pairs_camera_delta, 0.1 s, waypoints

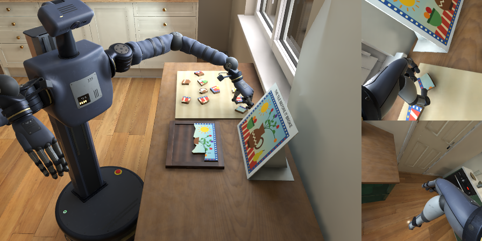R -358 108 814, 1 79 61, 77 39 -51, 96, tips 15 -12 123, 21 106 124, 4 106 125, -13 107 122, -28 104 102. L 310 -70 1494, 1 79 61, -71 -43 56, 30, tips 16 -16 107, 16 -78 107, 6 -44 74, -10 -40 65, -22 -40 59. Base. Camera 891, -1 -79 -61

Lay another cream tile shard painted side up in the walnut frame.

R: position x=+1 y=+0 z=+0 | L: position x=-1 y=+9 z=+8 rotation rx=+0.1 ry=-0.1 rz=+0.0 grip=-1 thumb thumb_x=+0 thumb_y=-1 thumb_z=+0 index index_x=+0 index_y=+0 index_z=+0 middle middle_x=+0 middle_y=+0 middle_z=-1 ring ring_x=+0 ring_y=+0 ring_z=+0 little little_x=+0 little_y=+0 little_z=+0 | base forward=+0 left=+0 turn_left=+0.0
